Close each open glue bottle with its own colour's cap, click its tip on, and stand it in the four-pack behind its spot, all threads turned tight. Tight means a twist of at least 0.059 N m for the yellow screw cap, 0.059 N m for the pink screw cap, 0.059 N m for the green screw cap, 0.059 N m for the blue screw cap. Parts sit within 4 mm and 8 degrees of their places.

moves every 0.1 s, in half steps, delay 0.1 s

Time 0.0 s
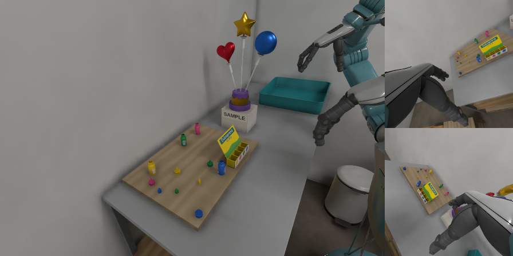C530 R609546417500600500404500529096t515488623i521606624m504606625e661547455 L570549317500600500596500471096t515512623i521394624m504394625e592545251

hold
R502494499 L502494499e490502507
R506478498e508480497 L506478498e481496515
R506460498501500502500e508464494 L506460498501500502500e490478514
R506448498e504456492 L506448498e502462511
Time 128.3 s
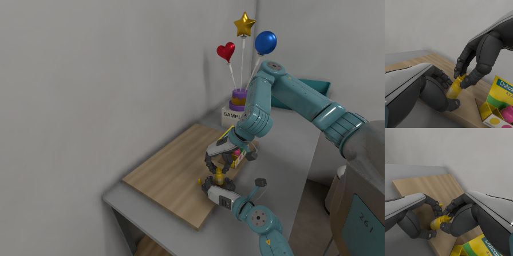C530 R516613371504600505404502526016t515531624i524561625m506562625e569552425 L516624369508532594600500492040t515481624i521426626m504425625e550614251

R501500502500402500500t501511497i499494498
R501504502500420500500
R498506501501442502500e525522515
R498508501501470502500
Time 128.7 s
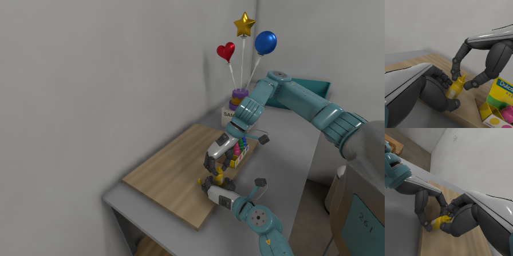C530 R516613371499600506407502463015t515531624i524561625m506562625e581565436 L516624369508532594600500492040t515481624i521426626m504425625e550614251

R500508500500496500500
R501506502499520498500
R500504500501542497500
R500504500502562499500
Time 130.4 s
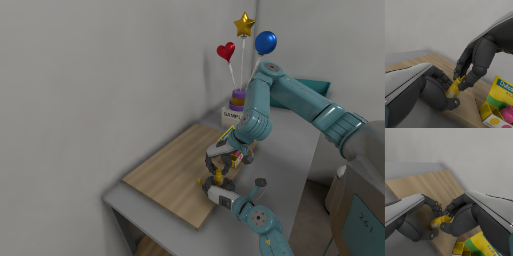C530 R516614371504600505410502544015t515531624i524561625m506562625e566553423 L516624369508532594600500492033t515477624i521430626m504429625e550614251

Li500506500m500505500
Lt500496500i500506500m500505500
Lt500501500i500501499m500505500
Lm500505500
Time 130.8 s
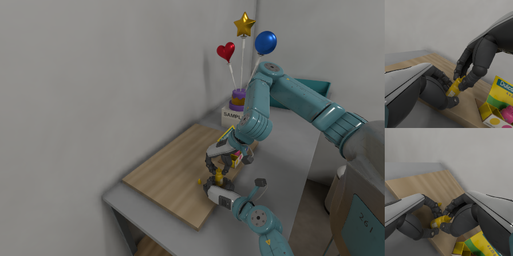C530 R516614371505600505410502544015t515531624i524561625m506562625e566553423 L516624369507532594600500492025t515474624i521435626m504435625e550614251

Lt500495499i500506498m500501499
Lt501484496i499513497m500504497
Lt502476493i499518495m500507496
Lt503474492i499519494m501509497
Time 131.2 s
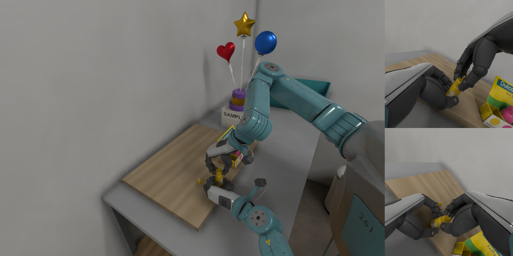C530 R516614371505600505410502544015t515531624i524561625m506561625e566553423 L516624369507532594600500492022t515473624i521437626m504437625e550614251

R498504501500514500500 Li499519493m501508497
R498504501500538500500
R498504501500550500500 Lt503475491m500507497
R500504500500546500500
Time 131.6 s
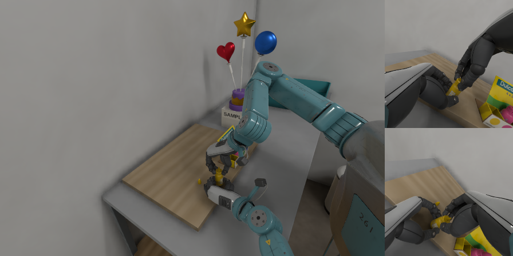C530 R516614371505600504419502559015t514531624i524561625m506562625e564552421 L516624369507532594600500492020t515472624i520437626m504438625e550614251

R500504500500552500500
R498504501500570500500e462486448
R498504501502586499500
R498504501502596499500e462488441
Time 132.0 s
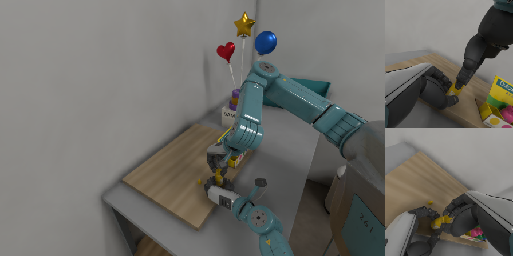C530 R516614371506600501452502588016t513531624i524560625m506562625e558550413 L516624369508532594600500492020t515472624i520437626m504437625e550614251

R500504500500594500500e472482444
R501504502500588500500
R501504502502576499500t506511497m500492497e486486461
R500504500502560499500
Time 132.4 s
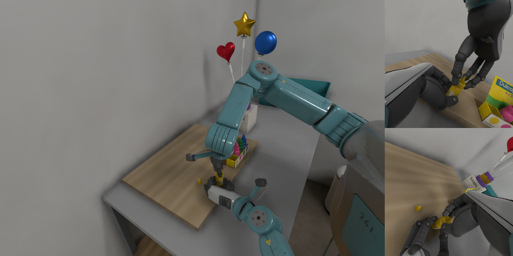C530 R516615371506600496515503599015t512531623i524559624m506563626e552547403 L516624369508532594600500492020t514472624i520437626m504437625e550614251

R502502499500540500500
R503502501500520500500
hold
hold
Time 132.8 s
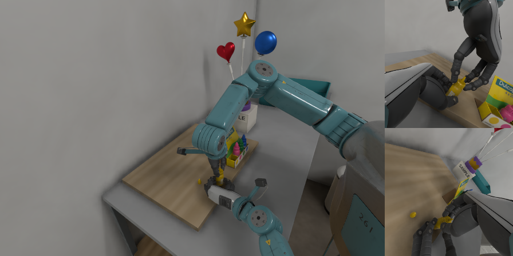C530 R516615371505600495538502593015t514531624i524558624m506563626e550546399 L516624369508532594600500491020t514472624i520437626m504437625e549614251

Rt503508498i499499500m500493497 Lt503481494i500515495m500505498
Rt501503499m500498499 Lt501493499i500505499m500502500
Rt500499500i500501500m500501500 Lt500501500i500499500m500499500
Ri500501500m500501500 Lt500501500i499498500m500499500
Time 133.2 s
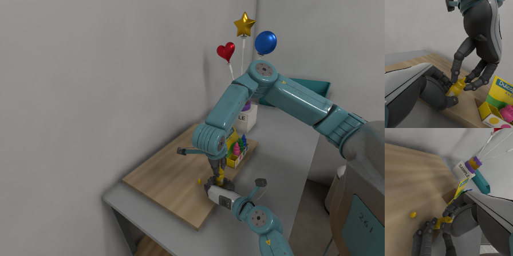C530 R516615371505600496538502593016t514531624i523558624m507564626e550546399 L516624369508532594600500492022t513474624i521437626m504437625e550614251

Rt500498500i501502500m500502500 Lt500501500i499498500m500498500
Rt500497500i500503500m500502500 Lt500501500i500497500m500497500
Rt500494500i500508500m500506500 Lt500504500i500493500m500494500
Ri500509501m500505500 Lt501509500i501489500m500490500
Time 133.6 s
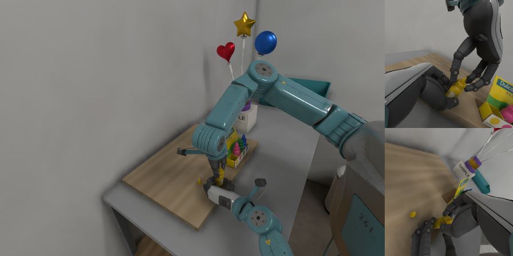C530 R516615371505600496538502592021t514528624i524561624m507567626e550546399 L516624369508532594600500492027t513476624i520434626m504434625e550614251

Ri500507501m500503500 Lt501507500
Rt501499501 Lt501503500
Ri500502500 Lt501500500m500498500
hold
R497496499
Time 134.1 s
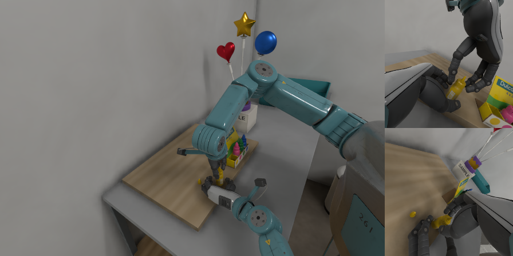C530 R516615371505600496538502592032t515524624i524569625m507571626e550546399 L516624369508532594600500492044t515483624i521424626m504425625e550614251

R486472500
R468454502m500499499
R434476506502500503500e485496464
R411518507506500505500t500499500
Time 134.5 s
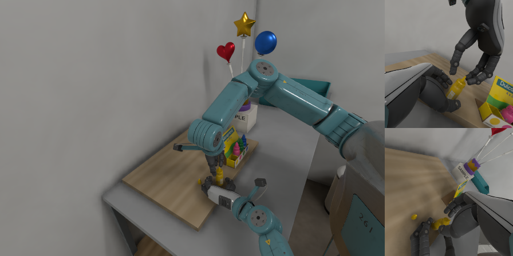C530 R513610371505600496538502592032t515524625i524570625m507571626e550545398 L516624369508532594600500492044t515483624i521424626m504424625e550614251

R428554505507500507500
R465568502506500508500
R491548501
hold
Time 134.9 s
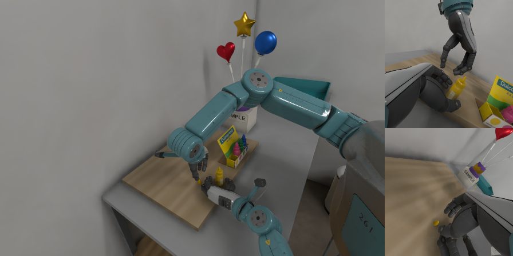C530 R499618372501600500539500592032t515523625i524570625m507570625e544551390 L516624369508532594600500492044t515483624i521424626m504424625e550614251

R500502500
hold
R500502500t500504499i500498500m500498500
R498512501t500506499i500496500m500496500
R498522501t500505500i500496500m500496500
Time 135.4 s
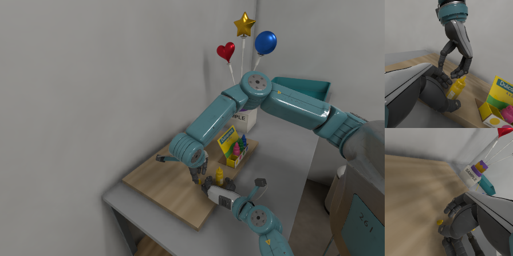C530 R499620372500600500538500592031t515524624i524570625m507569625e544552390 L516624369508532594600500492044t515483624i521424626m504424625e550614251

R498528501t500499500i500501500m500501500
R500526500t500503500i500499500m500498500
R502518499t500501500i500498500
Ri500499500m500499500
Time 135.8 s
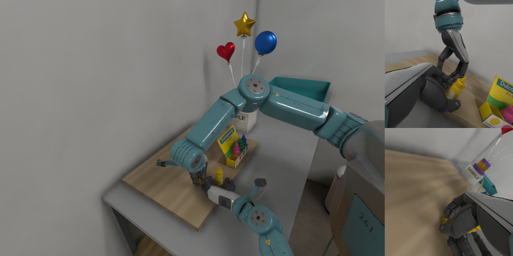C530 R498625372500600500538500592025t515527624i524568625m507567625e543554390 L516624369508532594600500492044t515483624i521424626m504424625e550614251

R500500500t501506498i499497499m500497499
Rt500501500i499500500m500499500
Rt500503500i500498500m500498500
Rt500505499i500497500m500498499
